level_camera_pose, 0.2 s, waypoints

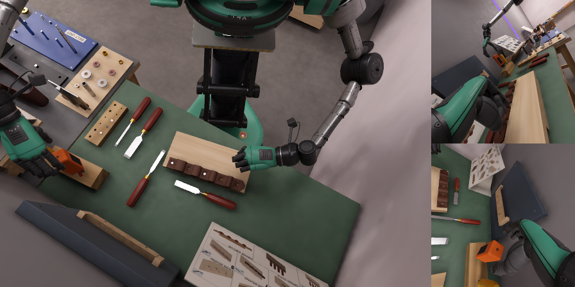R -405 659 196, -2 100 -2, 51 0 -86, 74, tips 15 2 124, 21 92 125, 4 92 125, -12 92 122, -28 94 108. L 101 803 226, -50 86 0, 86 50 1, 0, tips 21 -44 81, 18 -48 125, 6 -44 74, -10 -40 66, -22 -39 60. Base. Camera 1732, 3 94 33, 100 -4 0
R399665299498600498551500414074t500500500i500500500m500500500r500500500l500500500 L525701307450586500586550501000t500500500i500500500m500500500r500500500l500500500 B500500500

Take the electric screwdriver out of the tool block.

R399665299501600500551500414074i500501500 Li499500500
